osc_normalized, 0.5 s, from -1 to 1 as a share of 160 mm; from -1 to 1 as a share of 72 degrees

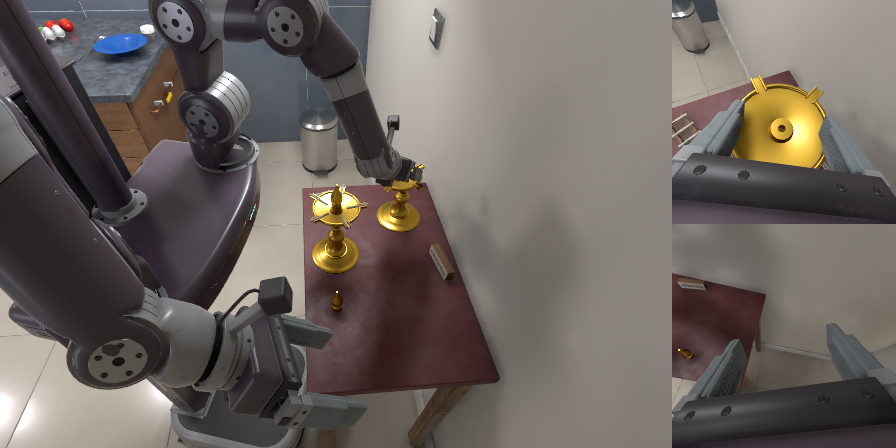R 366 -217 380, 74 24 -63, 51 -81 28, 94. L 420 348 236, 25 72 -65, 95 -32 1, 87. Base. Camera 394 -364 795, -12 66 -74, 98 19 1

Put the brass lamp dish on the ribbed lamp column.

[0.002, 0.002, 0.000, 0.000, 0.000, 0.000, -1.00, 0.126, 0.378, -0.014, 0.000, 0.000, 0.000, -1.00, 0.000, 0.000, 0.000]
